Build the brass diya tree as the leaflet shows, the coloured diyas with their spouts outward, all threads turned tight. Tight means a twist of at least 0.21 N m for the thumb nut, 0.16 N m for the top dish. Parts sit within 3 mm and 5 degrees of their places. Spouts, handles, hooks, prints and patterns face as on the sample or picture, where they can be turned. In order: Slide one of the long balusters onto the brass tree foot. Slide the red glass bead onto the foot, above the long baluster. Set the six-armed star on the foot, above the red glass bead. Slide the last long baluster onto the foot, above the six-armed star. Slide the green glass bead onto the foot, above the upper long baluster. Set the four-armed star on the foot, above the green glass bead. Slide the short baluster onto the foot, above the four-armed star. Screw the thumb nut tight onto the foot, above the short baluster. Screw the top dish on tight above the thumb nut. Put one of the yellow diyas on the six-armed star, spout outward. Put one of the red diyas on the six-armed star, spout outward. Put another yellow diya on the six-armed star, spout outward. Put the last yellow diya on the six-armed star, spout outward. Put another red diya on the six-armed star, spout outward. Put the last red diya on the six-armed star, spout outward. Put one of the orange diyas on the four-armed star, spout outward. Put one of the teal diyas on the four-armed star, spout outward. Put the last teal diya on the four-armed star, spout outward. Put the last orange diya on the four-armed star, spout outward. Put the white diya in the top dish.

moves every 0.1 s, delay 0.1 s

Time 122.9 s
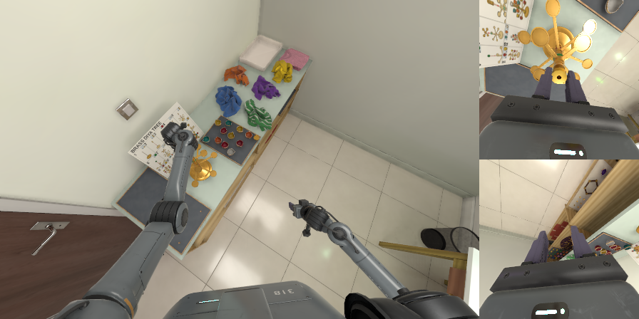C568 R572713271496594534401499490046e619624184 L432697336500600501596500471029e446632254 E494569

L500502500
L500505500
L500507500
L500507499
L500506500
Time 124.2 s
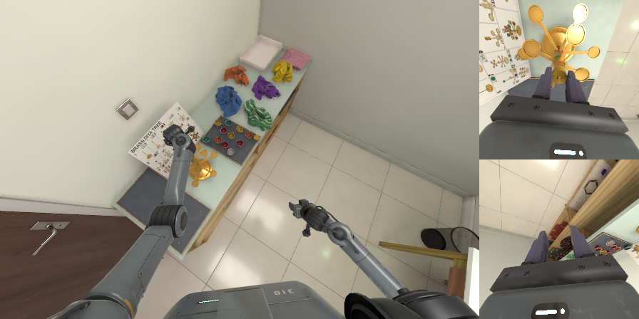C568 R572713271496594534401499490046e619624184 L432700336501600500562500421029e443635249 E494569

L500502499500551501500
L500502499500551500500
L500502499500552500500
L500502499500552500500
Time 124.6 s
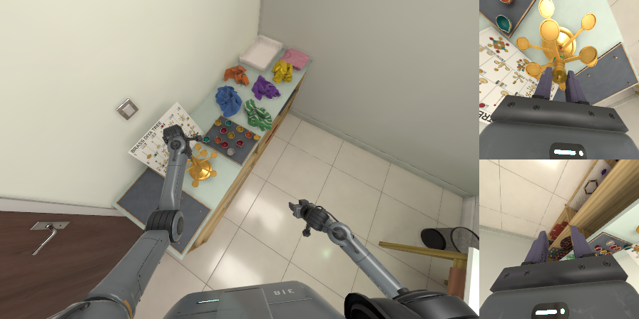C568 R572713271496594534401499490046e619624184 L432700336500600500489500401029e440637246 E494569

L500502499500551500500
L500502499500551500500
L500502499500552500500
L500502499501552500500
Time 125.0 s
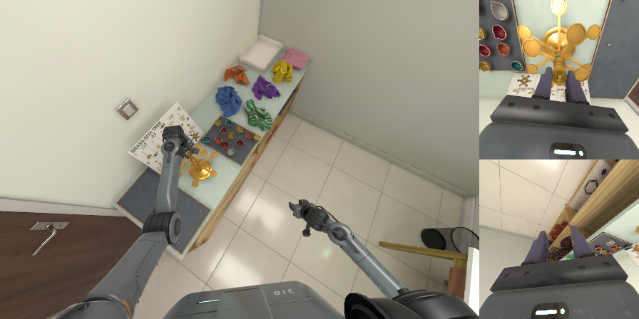C568 R572713271496594534401499490046e619624184 L432700336500600500429500430029e439638246 E494569

L500502499501551500500
L500502499500551500500
L500502499500552500500
L500502499500552500500
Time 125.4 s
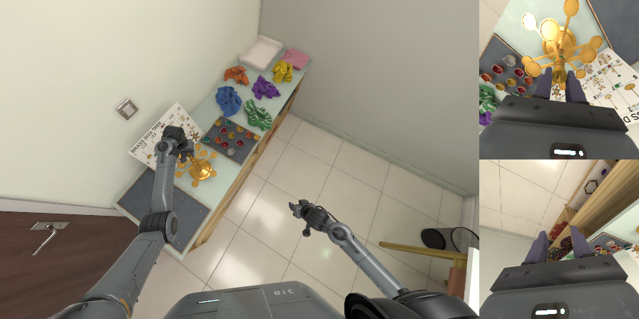C568 R572713271496594534401499490046e619624184 L432701336500600500401500510029e435637247 E494569

L500502499500552500500e488492510
L500502499500551500500
L500502499500551500500
L500502499500552501500
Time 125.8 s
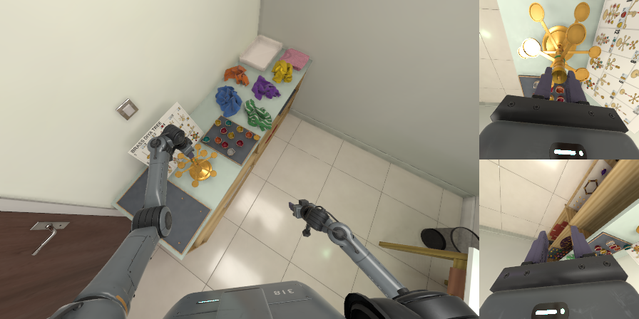C568 R572713271496594534401499490046e619624184 L432701336501600500436500577029e430633251 E494569

L500502499500552501500
L500501499500551500500
L500501499500551500500
L500501499500551500500
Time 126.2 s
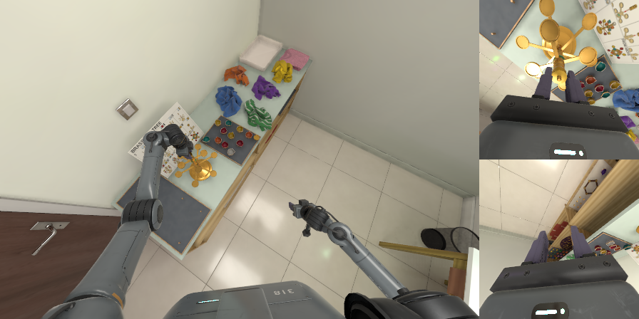C568 R572713271496594534401499490046e619624184 L432701336500600500510500600028e424627257 E494569

L500501499500551500500
L500501499500551500500
L500501499501551500500
L500501499501550500500
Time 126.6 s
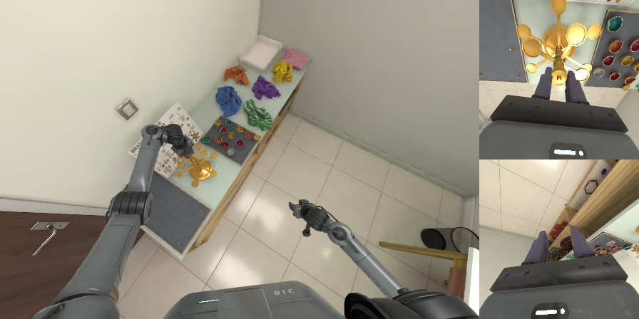C568 R572713272496594534401499490046e619624184 L432701336500600500577500563028e419621261 E494569

L500501499500550500500
L500501499500551500500
L500501499500551500500e497493504
L500501499500550500500
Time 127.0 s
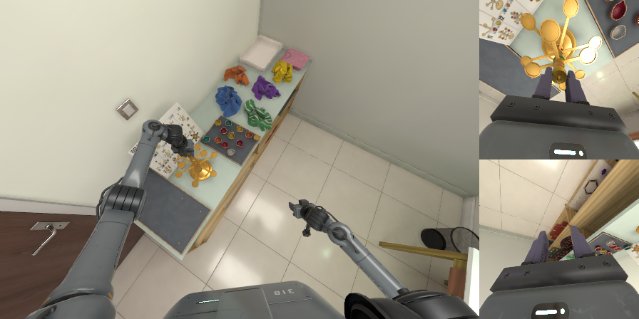C568 R572713272496594534401499490046e619624184 L432701336500600500600500501028e417618263 E494569

L500501499500547500513
L500501499500529500500
L500501499500510500500
hold
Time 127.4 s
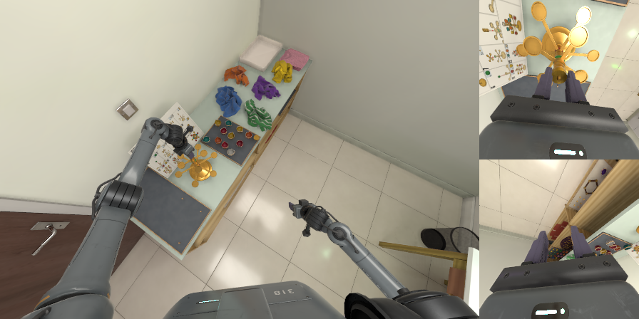C568 R572713272496594534401499490046e619624184 L431701336500600500580500440030e416615265 E494569

hold
hold
L501500501500496500500
L501500501500478500500
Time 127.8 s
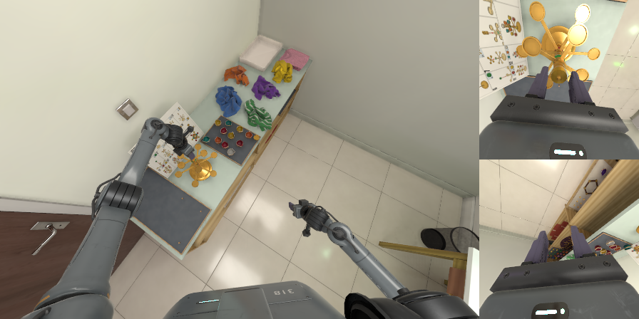C568 R572713271496594534401499490046e619624184 L431701335500600500580500440041e416615265 E494569

L500500501500459500500
L500501500500450500500
L500501500500449500500e506512493
L500501500500449500500
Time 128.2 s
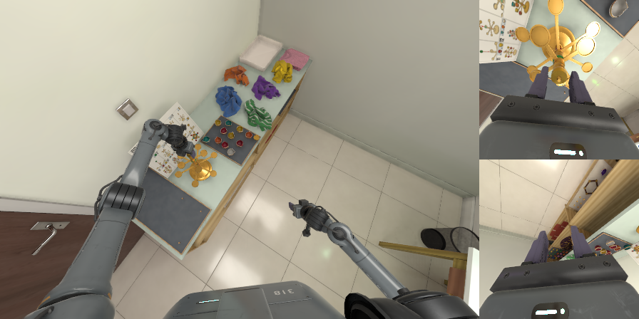C568 R572713271496594534401499490046e619624184 L432702336500600500599500488041e417617264 E494569

L500501499500449500500
L500500500500450501500
L500501500499450500500
L500501500500449500500
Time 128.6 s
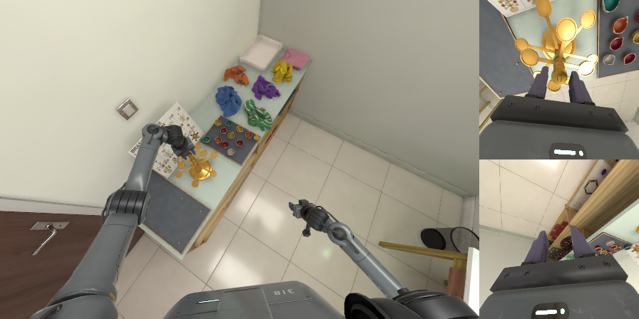C568 R572713271496594534401499490046e619624184 L431702335500600500579500562041e420622260 E494569

L499501500500449500500e511515489
L500501500500449500500
L500501500500449500500
L500501500500450500500
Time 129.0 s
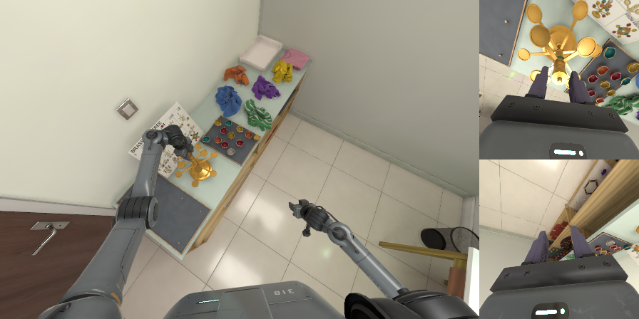C568 R572713271496594534401499490046e619624184 L431702335501600500512500599041e424628256 E494569

L500501500499450500500
L501501500499449501500
L500500500500449501500
L500501500500450500500
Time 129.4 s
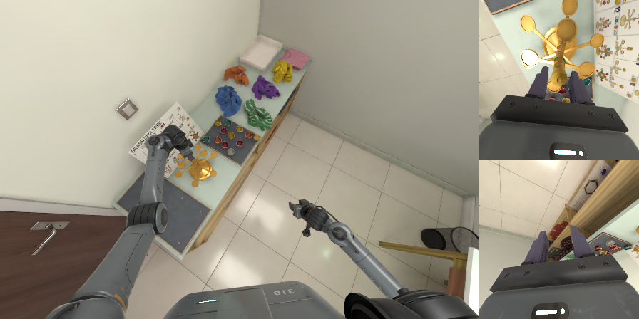C568 R572713271496594534401499490046e619624184 L432702336500600500438501578041e430633252 E494569

L500501500500450500500
L500501501500450501500
L500501500500450501500
L500500500500450500500
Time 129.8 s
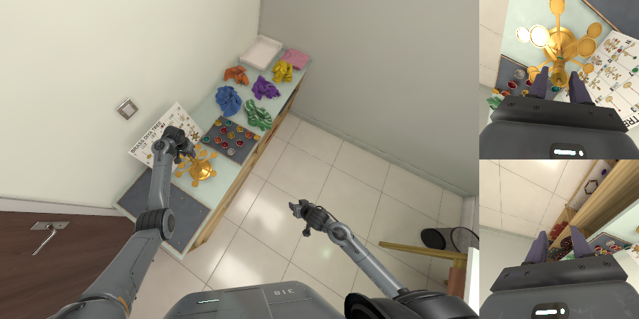C568 R572713271496594534401499490046e619624184 L431703335500600500400500502041e435637247 E494569

L500500500500450500500
L500501500500450501500
L500501500500449501500
L500501500500449500500
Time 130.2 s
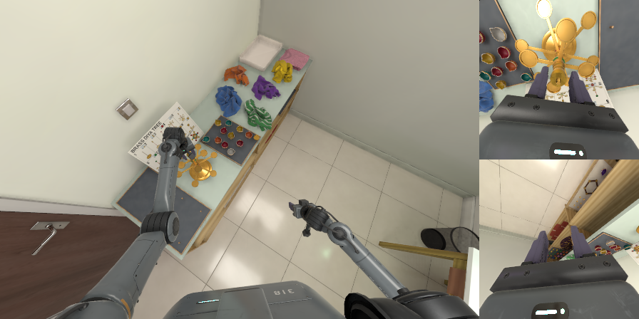C568 R572713271496594534401499490046e619624184 L432703335500600500421500438041e438638246 E494569

L500501500500450500500
L500500500500450501500
L500500501500450501500
L500501500500450500500
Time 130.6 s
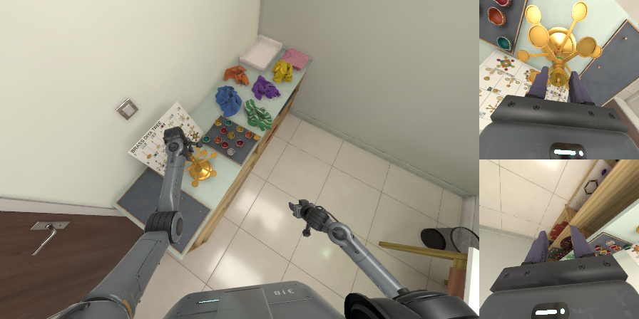C568 R572713271496594534401499490046e619624184 L432703335500600500498500400041e442637247 E494569

L500501500500449500500
L500501500499449500500
L500500500499450500500
L500500500500450501500
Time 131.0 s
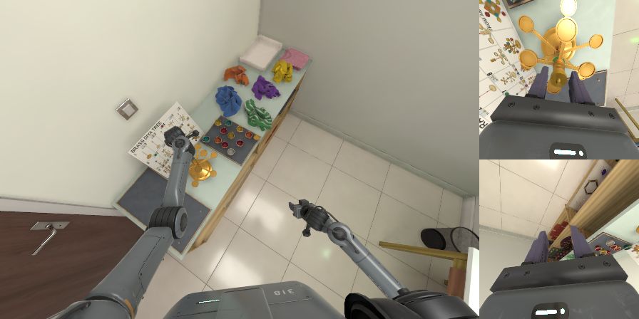C568 R572713271496594534401499490046e619624184 L431704335501600500569499428041e446633252 E494569

L500501500500453501500e509491510
L500500500500471500500
hold
L500500500
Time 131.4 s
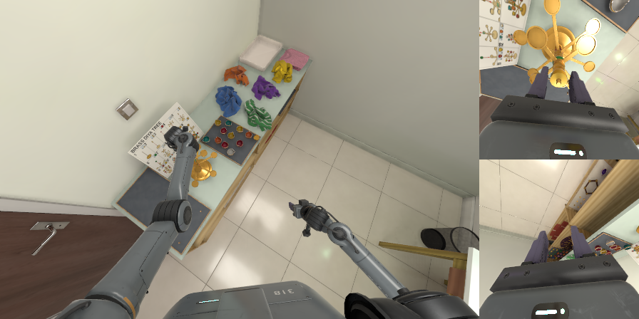C568 R572713271496594534401500490046e619624184 L432704335500600500597500474041e448631255 E494569

L501500500500501500460
L500500500500500500460
L500500500500500500460
L500500500500500500460
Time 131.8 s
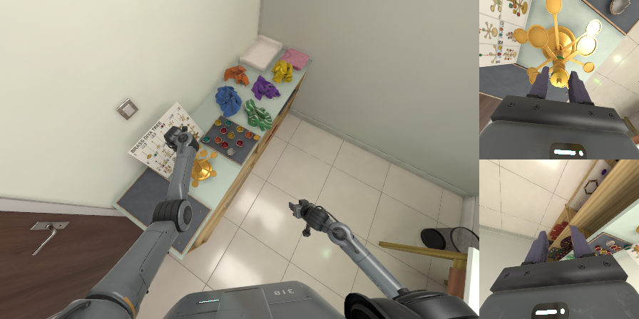C568 R572713271496594534401499490046e619624184 L431704335500600500597500475029e449631255 E494569

hold
hold
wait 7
L500500501500522500500
L500500501500544500500
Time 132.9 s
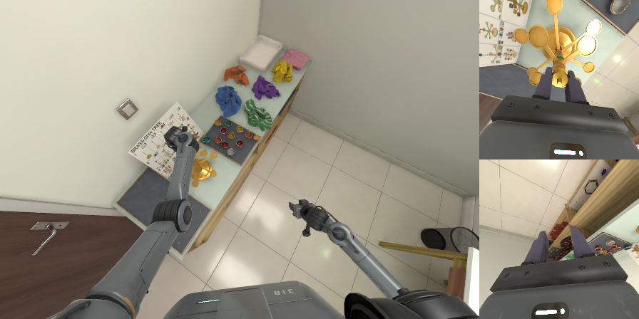C568 R572713271496594534401499490046e619624184 L431704335500600500593500462028e448632254 E494569

L500500501500551500500
L501500500500551500500
L501500500500551500500
L501500500500551500500
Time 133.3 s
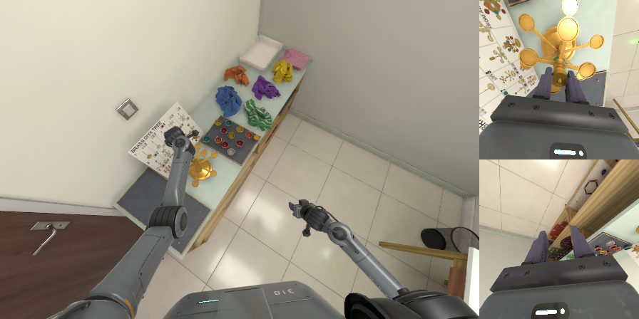C568 R572713271496594534401499490046e619624184 L431704336500600500538500408028e444635249 E494569

L501500500500551500500
L501500499501550500500
L501500499501550500500
L501500499500551500500
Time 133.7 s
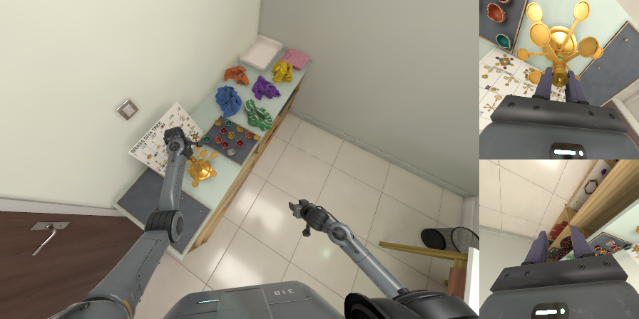C568 R572713271496594534401499490046e619624184 L431704336500600500462500407028e440637246 E494569

L501500498500551500500
L501500498500551500500
L501500498500551500500
L501500498500550500500
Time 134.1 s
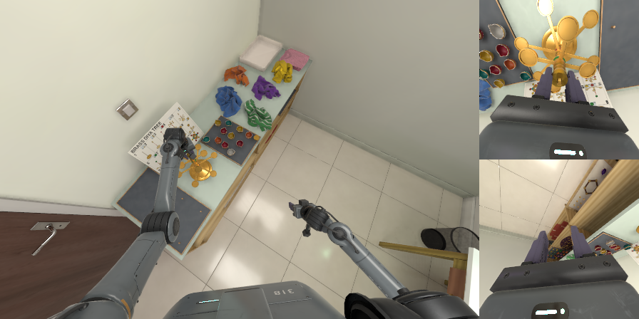C568 R572713272496594534401499490046e619624184 L431704336500600501412500453028e438638246 E494569

L501500497499550500500
L500500497499551500500
L500500497499551500500e488494508
L500500497500550500500
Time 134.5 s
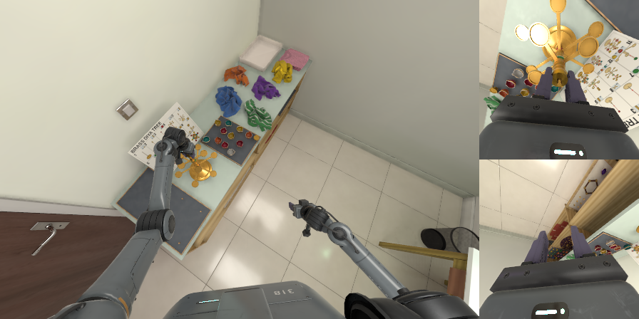C568 R572713272496594534401499490046e619624184 L432704336500600501408500538028e433636248 E494569

L499500497500550500500
L499500498499551500500
L499500498500551501500
L499500498500550501500
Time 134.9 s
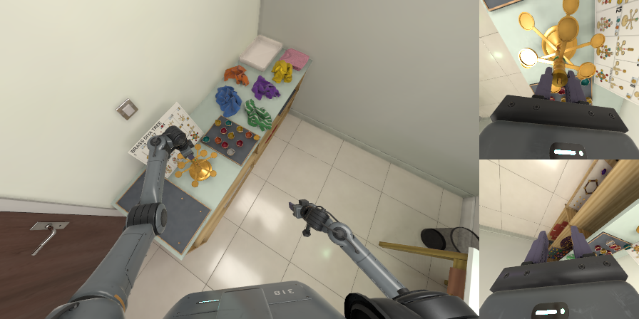C568 R572713271496594534401499490046e619624184 L432704336501600501453500588028e429632252 E494569

L498500498500550501500
L498500499500551500500
L498500499500551500500
L498500499500550500500
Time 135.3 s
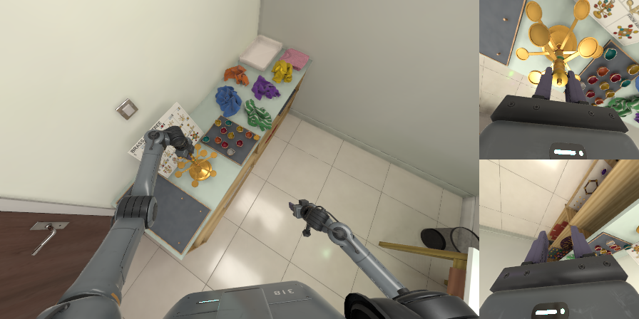C568 R572713271496594534401499490046e619624184 L432704336501600500529500596028e423626257 E494569

L498500500500550500500
L499500500500550500500
L499499500501550500500
L499499501501551500500
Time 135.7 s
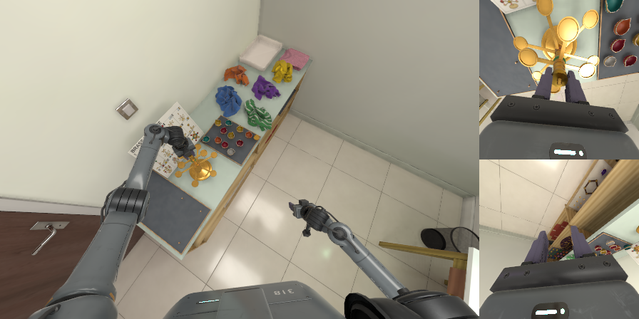C568 R572713272496594534401499490046e619624184 L432704335500600500592500539028e418620262 E494569

L499499501500551500500
L500499501500550500500
L500499501501550500500e497494503
L500499501501547500514
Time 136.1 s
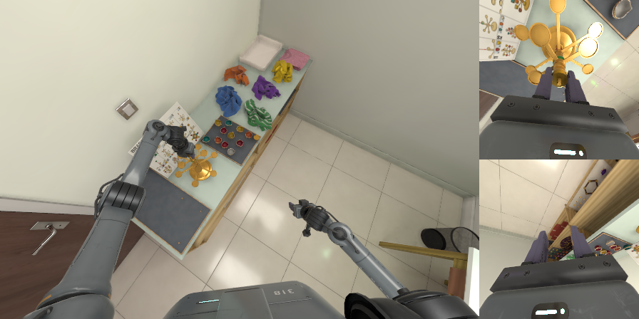C568 R572713271496594534401499490046e619624184 L431704335500600500593500463028e417615265 E494569

L501499501500529500500
L501499501500510500500
hold
L500500500
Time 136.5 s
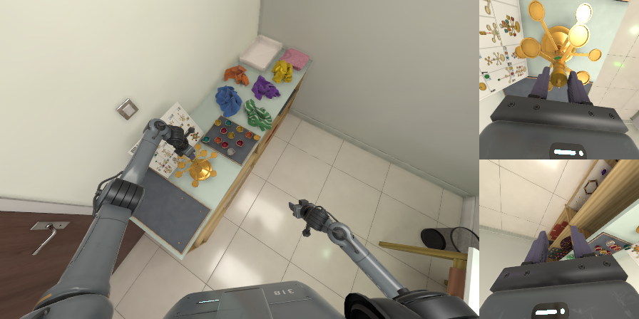C568 R572713271496594534401499490046e619624184 L432704336500600500580500440042e417614266 E494569

hold
L500500500500496500500
L500500500500478500500
L500500500500459500500
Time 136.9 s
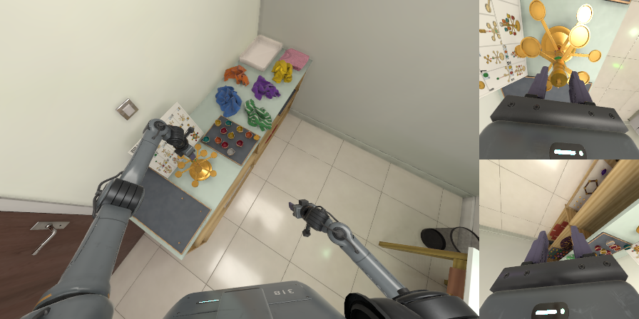C568 R572713271496594534401499490046e619624184 L432704336500600500584500446042e417614266 E494569

L500500500500451500500
L500500500500449500500e504512492
L500500500500449500500
L500501499500449500500
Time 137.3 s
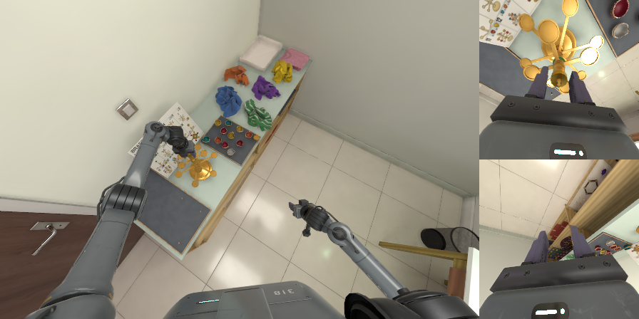C568 R572713271496594534401499490046e619624184 L432704335500600500596500527042e418619262 E494569

L500500500500449500500
L500500500500449500500
L500501500500450500500
L500500500500450500500e510513490
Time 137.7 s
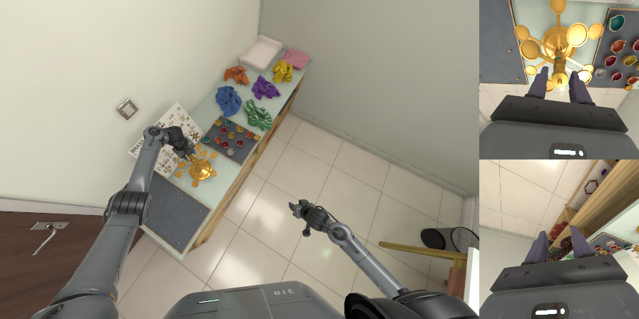C568 R572713271496594534401499490046e619624184 L432704336500600500549499587042e421624259 E494569

L500500500499449500500
L501501500499449500500
L500500500500449501500
L500500500500450501500
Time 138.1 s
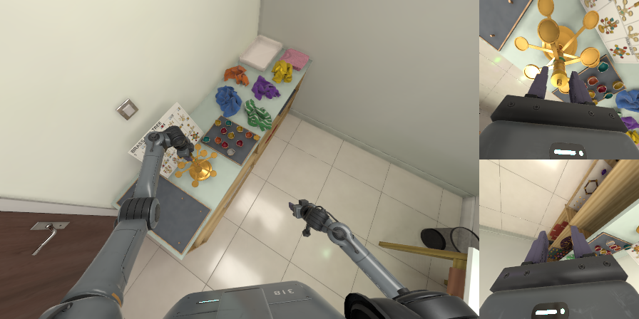C568 R572713271496594534401499490046e619624184 L432704336500600500473500596042e426630254 E494569

L500501500500450500500
L500500500500450500500
L500500499500450500500
L500500500500449501500
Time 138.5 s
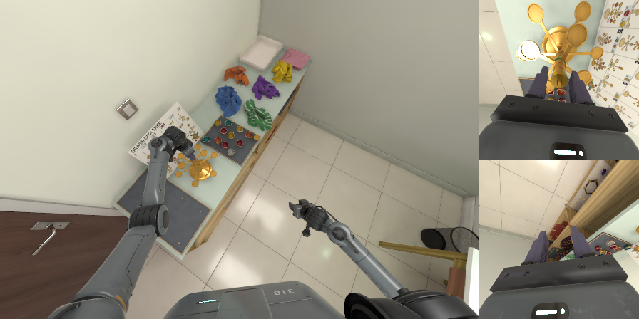C568 R572713271496594534401499490046e619624184 L431704335501600500413501549042e431635250 E494569

L500500500500449501500
L500500501500450500500
L500500500500450500500
L500499501500450501500
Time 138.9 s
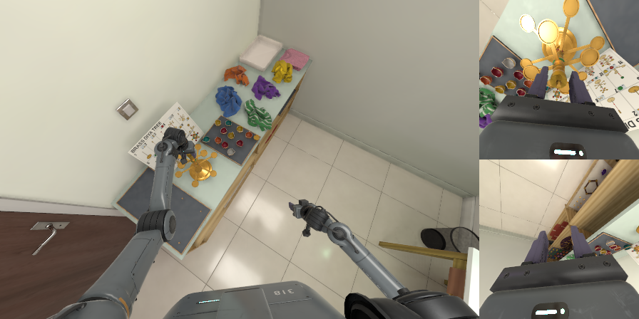C568 R572713271496594534401499490046e619624184 L432704335501600500402501483042e435637247 E494569

L500500500500450501500
L500500500500450500500
L500501500500450500500
L500500500500449501500
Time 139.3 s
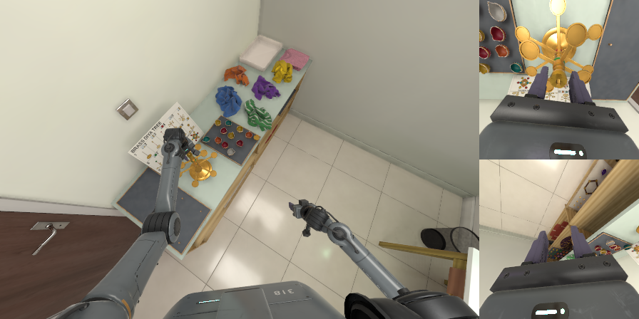C568 R572713271496594534401499490046e619624184 L432704335501600500451500413042e439638246 E494569

L500500500500449501500
L500500500500450500500
L500500500500450500500
L500500500500450500500
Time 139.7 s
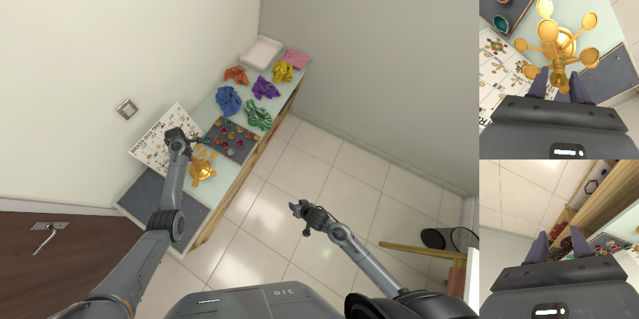C568 R572713271496594534401499490046e619624184 L431704335500600500517500401042e442637247 E494569

L500500501500450500500
L499500500499449500500
L500499500499449501500e508492512
L500500500499453501500
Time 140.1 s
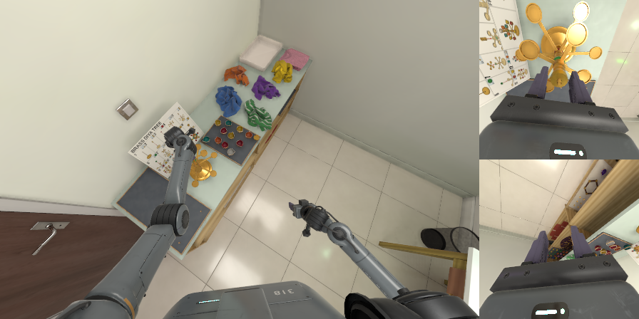C568 R572713272496594534401499490046e619624184 L431704335500600500587500451042e447633253 E494569

L500500500500472500500
L500500500500491500500
hold
L500500500500501500474
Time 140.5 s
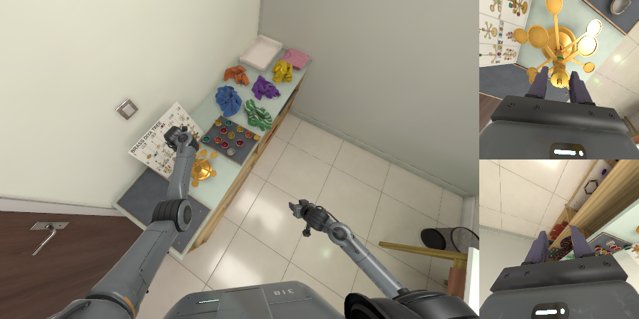C568 R572713271496594534401499490046e619624184 L431704335500600500597500475042e448631255 E494569

hold
L500500500500500500500
hold
hold
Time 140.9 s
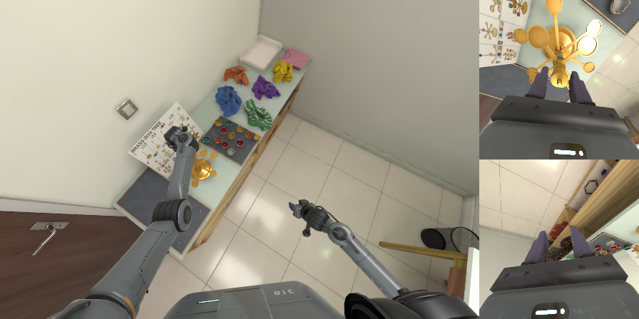C568 R572713271496594534401499490046e619624184 L431704335500600500597500475037e448631255 E494569

hold
hold
hold
L500500500500522500500
L500500500500545500500
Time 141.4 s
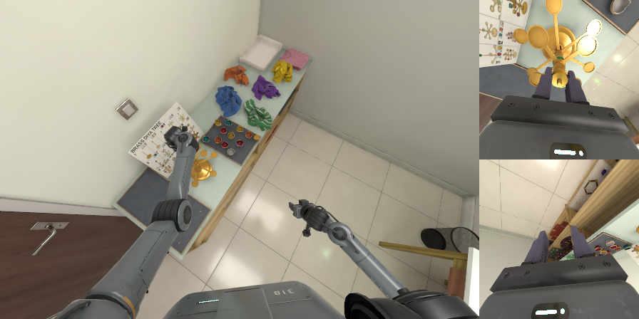C568 R572713271496594534401499490046e619624184 L431704335500600500592500462029e448632254 E494569

L500500500500552500500
L500500500500552500500
L500500500501553500500
L501500500501553500500
